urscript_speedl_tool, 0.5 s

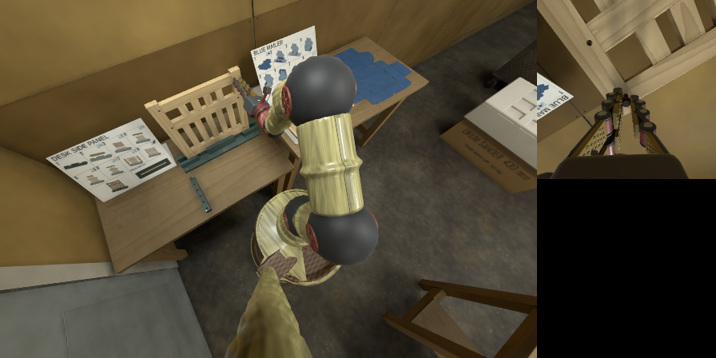R -130 555 685, -55 -1 84, -72 -50 -48, 11. Base. Camera 956, 0 92 39, 100 0 0

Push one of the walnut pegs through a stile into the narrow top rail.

speedl(in_tool([0.001, -0.002, 0.025, 0.00, 0.00, 0.00]), a=5)
rq_move(255)
set_base([0.000, 0.000, 0.000])
